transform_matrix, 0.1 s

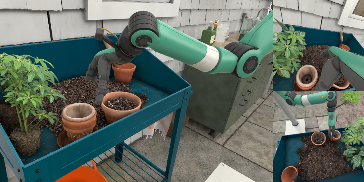R 511 623 993, 14 30 -94, 90 -44 0, 119, tips 21 -22 148, 30 138 149, 5 140 149. Camera -1 1002 1300, 59 -68 -44, -72 -68 9
matrix: 0.414 0.899 0.144 0.511 0.846 -0.439 0.303 0.623 0.336 -0.004 -0.942 0.993; gripper: 0.119; thumb: 0.021 -0.022 0.148; index: 0.030 0.138 0.149; middle: 0.005 0.140 0.149

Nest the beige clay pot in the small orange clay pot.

matrix: 0.416 0.898 0.142 0.491 0.848 -0.439 0.296 0.594 0.329 -0.003 -0.944 1.029; thumb: 0.023 -0.025 0.146; index: 0.030 0.139 0.148
